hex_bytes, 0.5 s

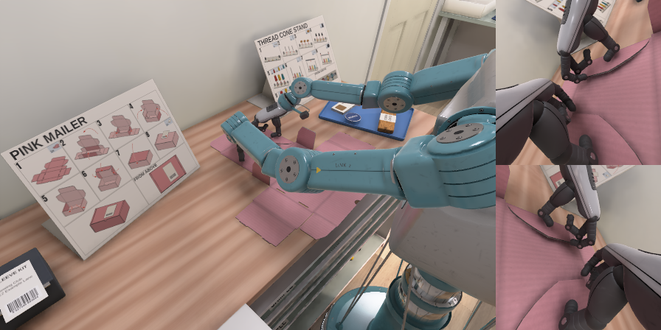R 54 692 948, -10 99 0, -99 -10 -5, 29, tips 16 16 107, 16 77 107, 6 44 74. L -21 692 866, -1 100 10, 4 10 -99, 29, tips 16 -16 107, 16 -77 107, 6 -44 74. Base. Camera 698, 0 65 76, 100 0 0

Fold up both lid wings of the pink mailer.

84E73D52E800800800B1380080080080080080080080080086E8AF52F800800800B2E7F47F8806800800800800800800800800800
